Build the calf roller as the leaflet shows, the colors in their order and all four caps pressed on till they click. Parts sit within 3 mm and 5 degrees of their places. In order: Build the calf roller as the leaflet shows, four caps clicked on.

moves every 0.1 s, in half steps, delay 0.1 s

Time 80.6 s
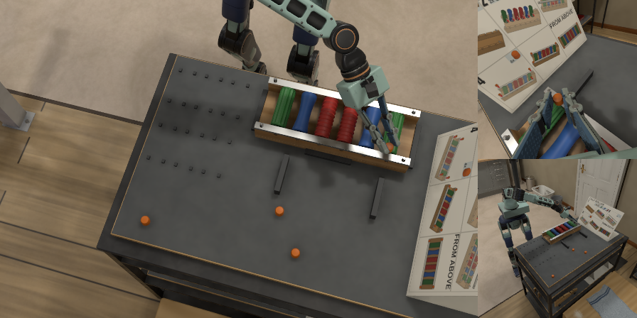C568 R569838400541567438417498444020e469750476

R559474576500516500500
R557476575500516500500
R555480574500516500500
R546500560500512500500
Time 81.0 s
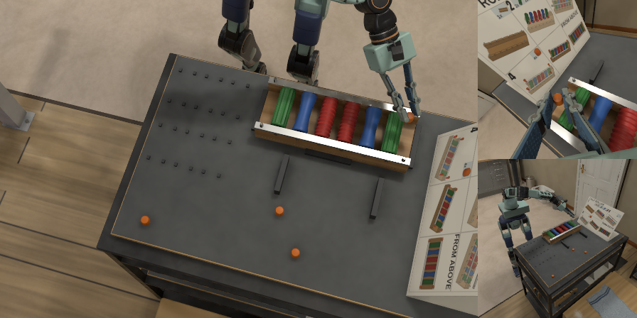C568 R581832417533566433411498455020e478748473

R533526543500508500500
R517540522
R507538507501502498500
R502522501
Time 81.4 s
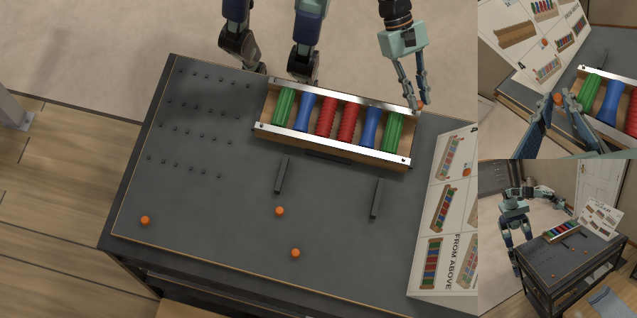C568 R587837425529566431409498459020e488751470

hold
hold
R498500499
R496504499
R493506500
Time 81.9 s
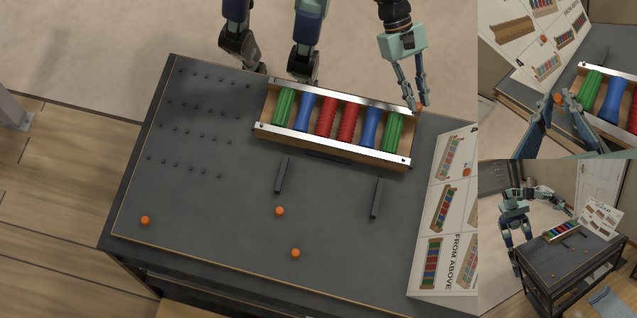C568 R587839425529566431408499460020e489753469

R494508501
R496510502
R499512502
R500512500
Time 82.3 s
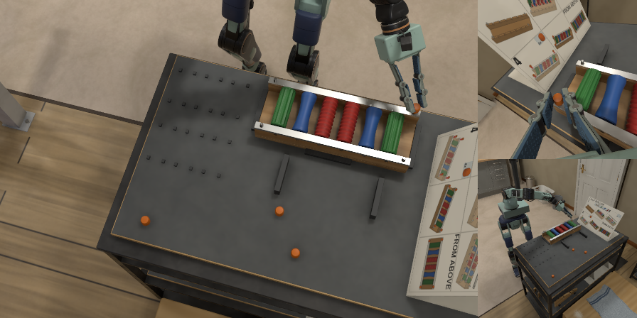C568 R586841425529566431408499460020e488754469

R500512500
R500510500
R500514500
R498514499
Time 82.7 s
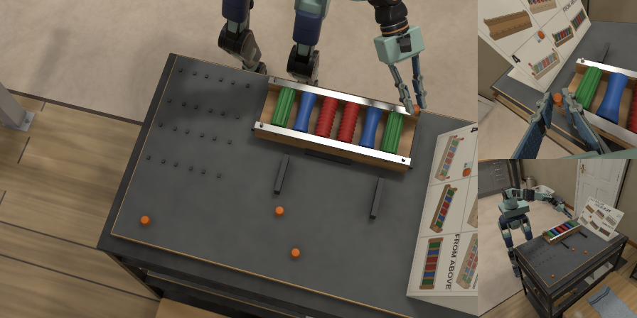C568 R586843425530566431409499460020e488755468

R498504499
hold
hold
R498506499
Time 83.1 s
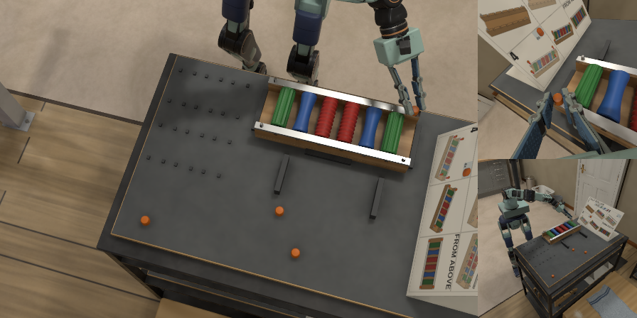C568 R586845425529566431409499460020e488756468

R498512499
R498514499
R498520499
hold
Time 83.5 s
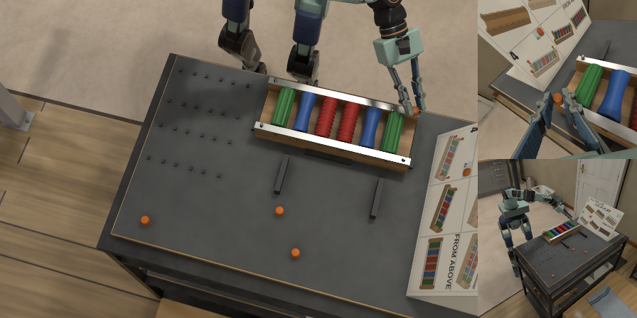C568 R586845425530565431409499460020e488757467

hold
R498508499
R498500499
R498498499
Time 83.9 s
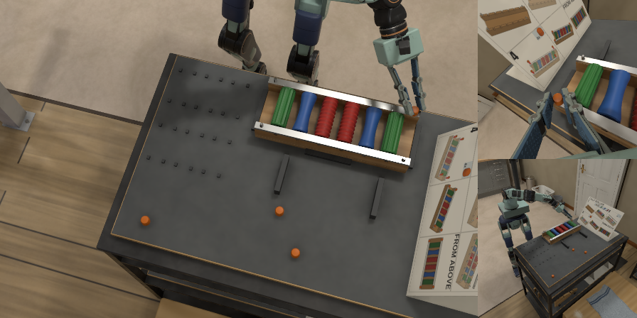C568 R586845425530566431409499460020e489757467

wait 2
R498496499
R498494499
Re496504499
hold
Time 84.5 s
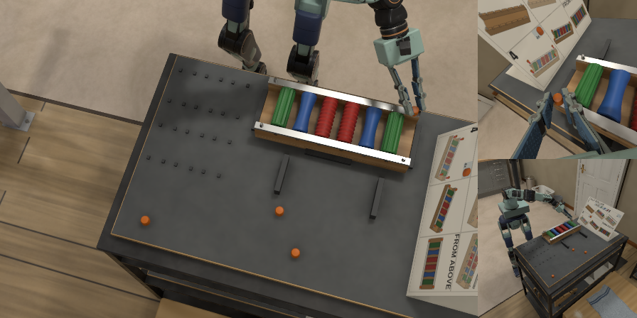C568 R586845425529567432409499460020e488757468

hold
R500500500500500500500
hold
hold
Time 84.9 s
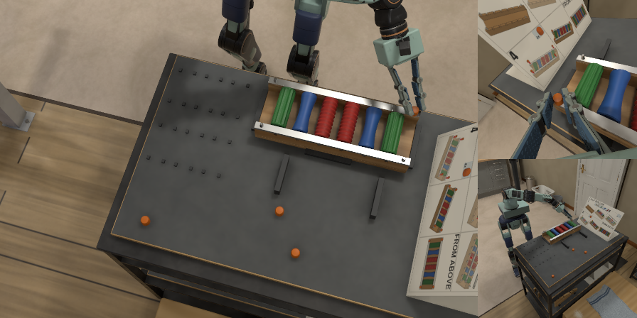C568 R586845425530567432409499459020e488758467

hold
R500500500500500500510
R500500500500500500509
hold
R500500500
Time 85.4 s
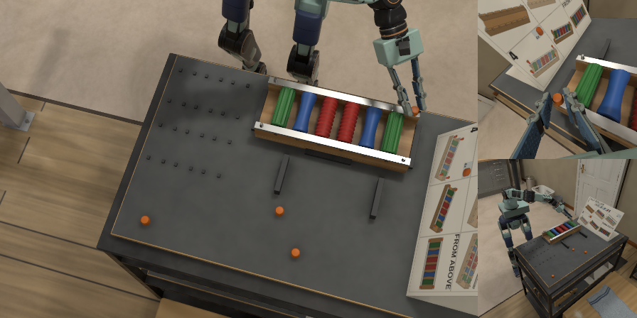C568 R586845425530567432409500460030e488758467

R500498500
R500484500499500502500
R500464500
R497444498
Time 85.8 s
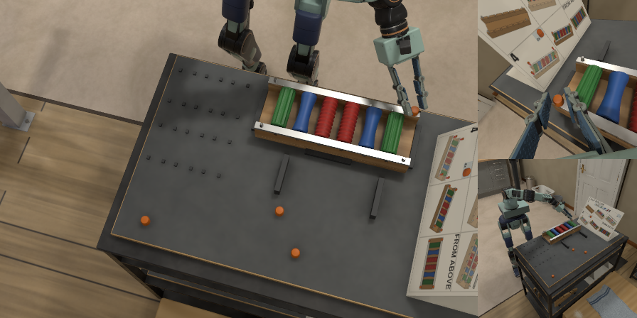C568 R586843425529566431409499460030e488757468

R489436492
R475452473500502500500
R459478451499504502503
R443498432498504499500
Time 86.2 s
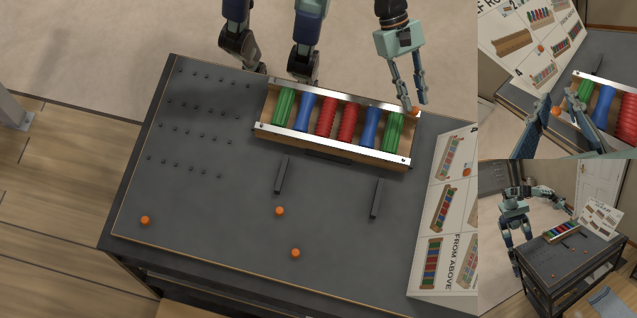C568 R582832421528566431408498461030e484747472

R432508422498504499500e446512511
R429512420498504499500e449518510
R429512420498504499500e457514511
R428512419498506499500e463512511
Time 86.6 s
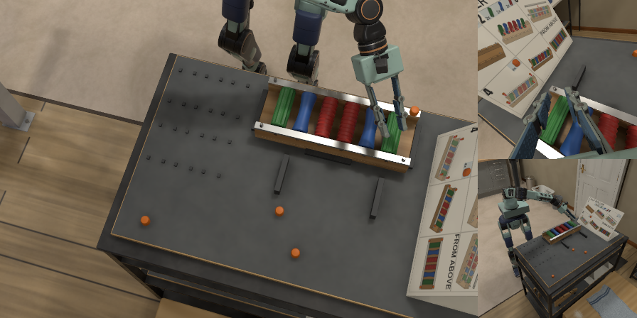C568 R568833404527566429407499464033e474748474

R426510418498506499503e470514508
R429512420497504500500e474514506
R429512420497504500500e480514503
R431510421498506499500e487514501
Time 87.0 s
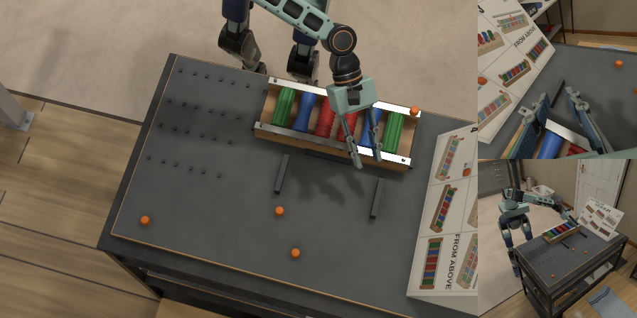C568 R551836386524565428406498467036e467751476

R429512417500506500503e490514500
R429512420500506500500
R428510419498506499500
R429510420498504499500
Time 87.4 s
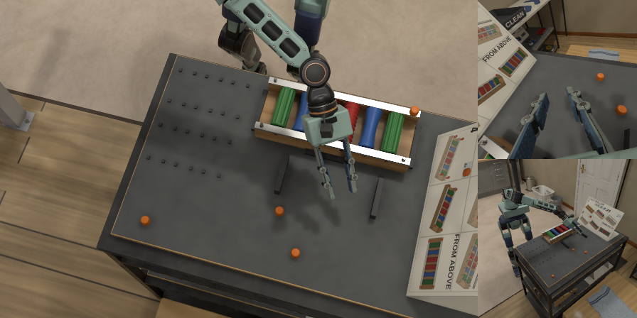C568 R536839369521565427404499471039e465754476

R429512420497504500500
R432514420497506500500
R429514420498506499503e523530482
R439520430498504499500e518544481
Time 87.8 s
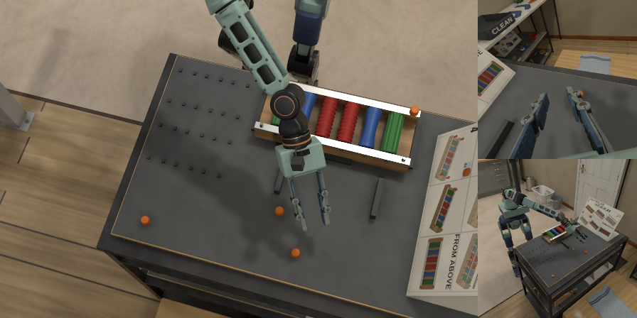C568 R520842351519564425403499474039e468757473

R450536442498504499500e514558483
R471544465e513552485
R489542485499502502500e509538491
R500528497e509518494
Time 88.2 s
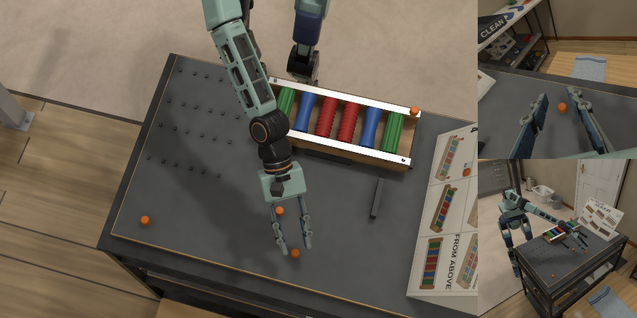C568 R510849341518563425403499476042e471768470

Re506504499
hold
hold
R502518501
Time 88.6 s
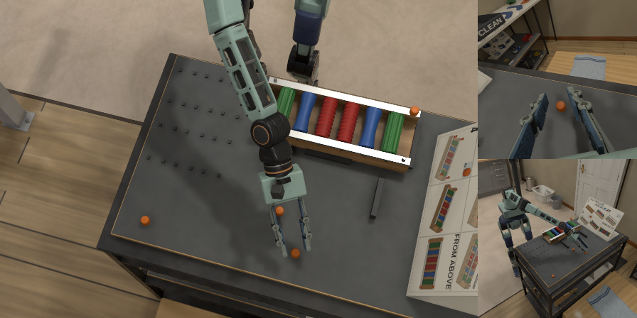C568 R510852341517563424403498476042e472770469

R503536500501500498500
R501544498
R498538499
R499524502
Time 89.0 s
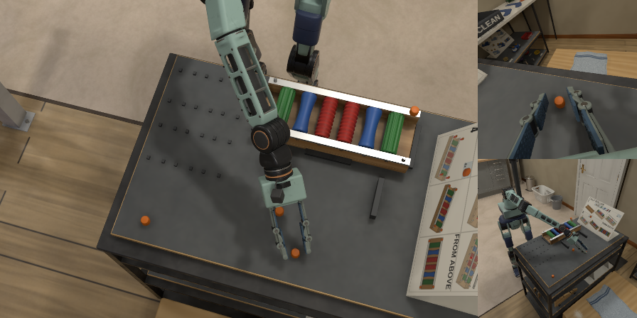C568 R511859341518563425403499476042e473775469

hold
hold
R501498498502502501467
hold
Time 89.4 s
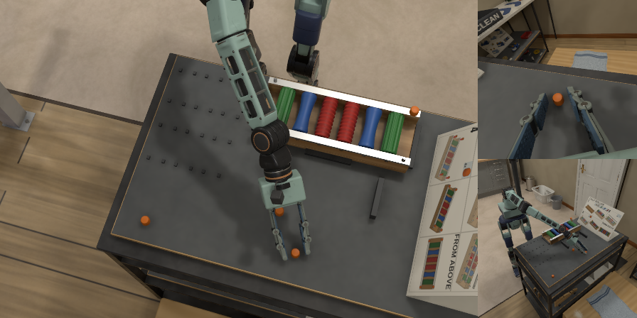C568 R510861341517564425403499477042e474777468

R500500500500500500500
R497500500
hold
hold
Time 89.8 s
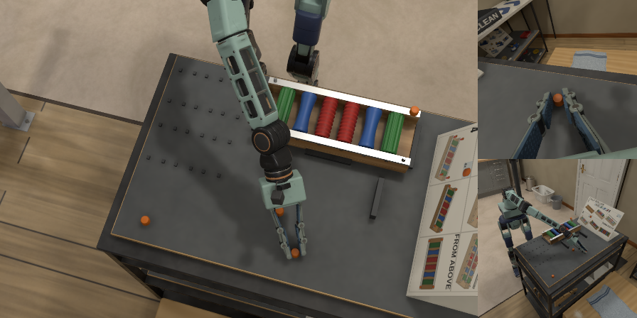C568 R511861341517564425403499477021e474776468

hold
hold
R500482500
R503460502
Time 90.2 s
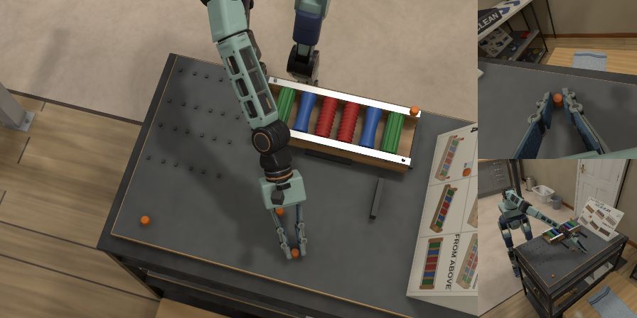C568 R511861341517564425403499477021e474776468

R515442513
R532436528
R557450548e491440513
R575470563
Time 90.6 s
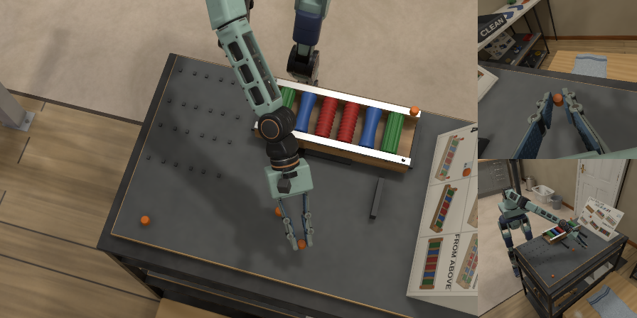C568 R515848344517563425403499477021e473766470

R585480568
R588480570
R587480571
R586482569
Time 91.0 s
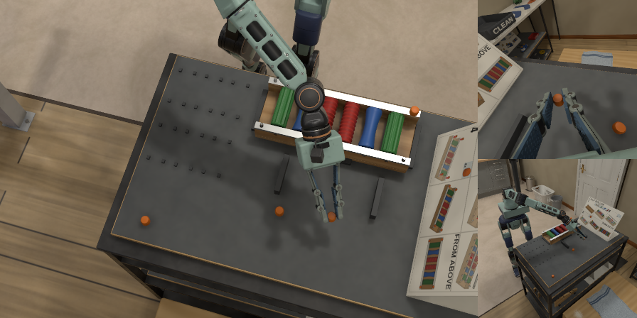C568 R534843359517563424403499477021e471759472

R588484570
R586484569
R588482570e529488494
R583482569e535490493
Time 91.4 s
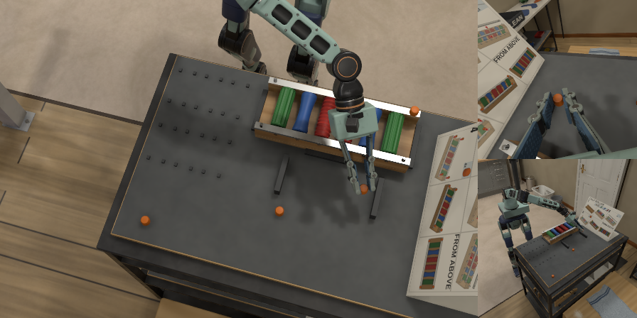C568 R553839374517563425403499477021e475755472

R586482569e542486493
R581484565e547488492
R571496558e546496491
R556512545e540510489
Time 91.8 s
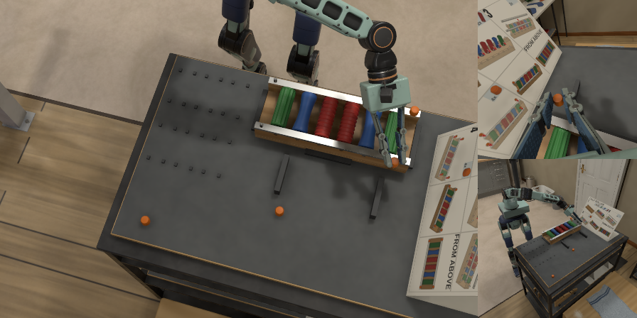C568 R571835389517564425403499477021e484752470

R533526523
R513534509
R502524501
hold
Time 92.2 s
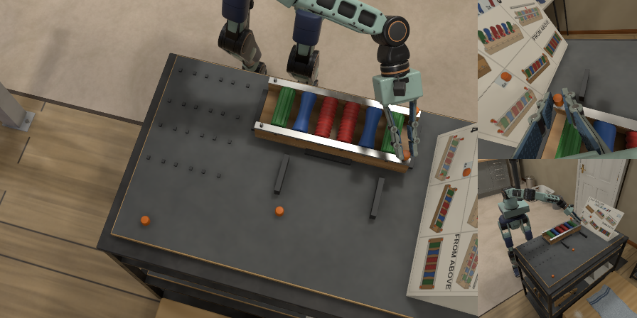C568 R577841394517564425403499477021e490755468

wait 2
R500500500
R500502500
R501504498
R500508497
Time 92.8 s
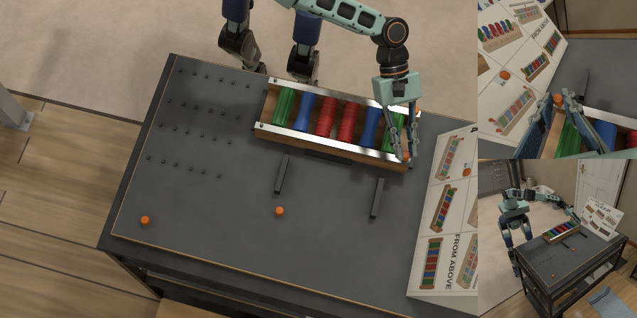C568 R577841394517564425403499477021e490756467

R500510500
R500510500
R500512500
R500512500
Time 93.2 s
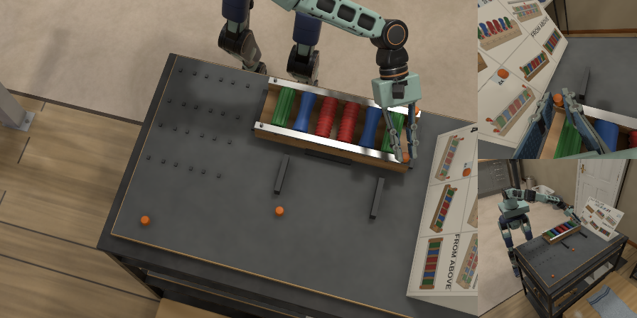C568 R577843394517564425403499477021e490758467

hold
hold
hold
R498506499
R498512499
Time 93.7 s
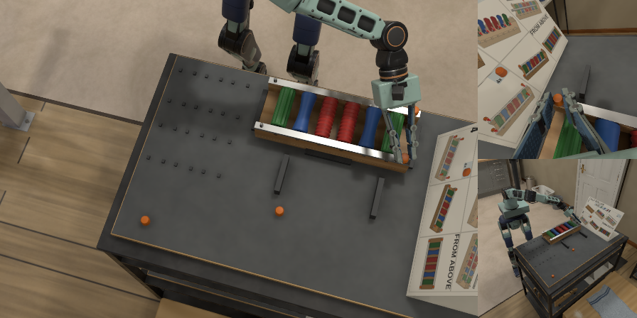C568 R577845394517564425403499477021e490759467

R499514502
R499516502
hold
hold
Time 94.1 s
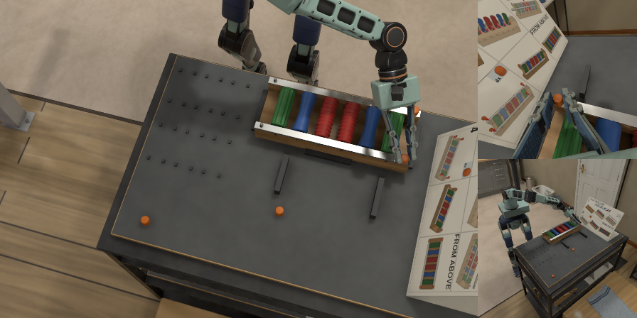C568 R577846394517563424403499477021e490760466

R497506500
R497496500
hold
hold
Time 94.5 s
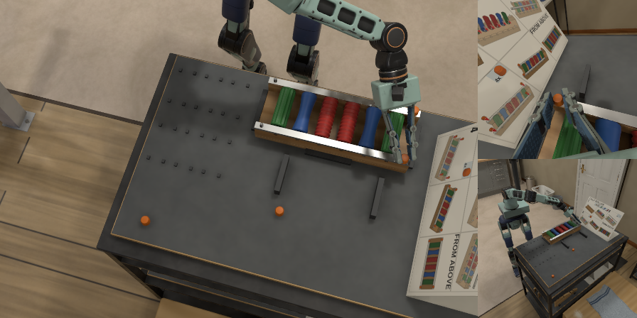C568 R577846394517564425403499477021e490759467

R497494500500500500510
R497494500500500500509
hold
hold
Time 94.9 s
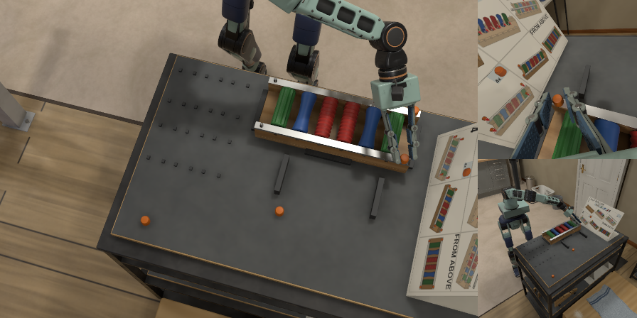C568 R577845394517564425403499477030e490759467

R503498500
R502482501
R500464500
R494444498
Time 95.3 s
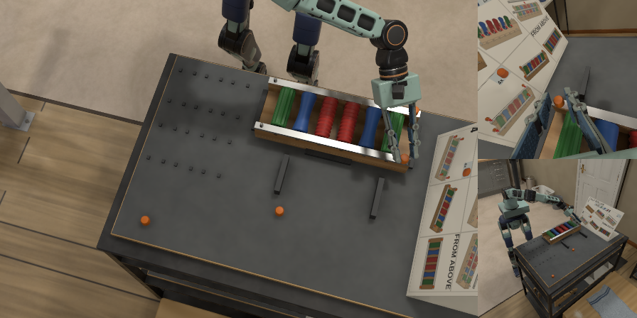C568 R577842394517564425403499477030e490757467

R483438496500502500500
R456460486
R430488475502504501503e451490514
R409508465502504501500
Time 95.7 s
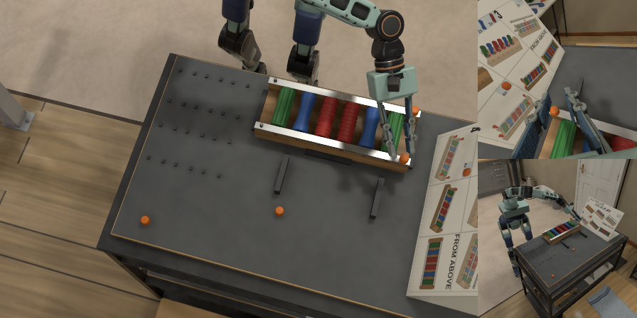C568 R570832391516564425402499478030e486749470

R403516463503504500505
R399518463503506500500
R397516461502506501500
R396518463502506501500
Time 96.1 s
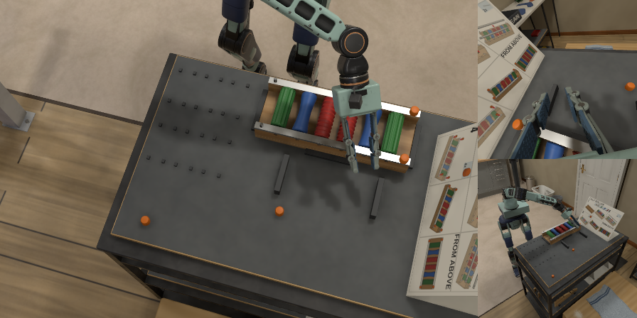C568 R549835383513565425402499482035e473749474

R396518463502506501504
R399518463502504501500
R399518463503504500500
R398516464501506498500
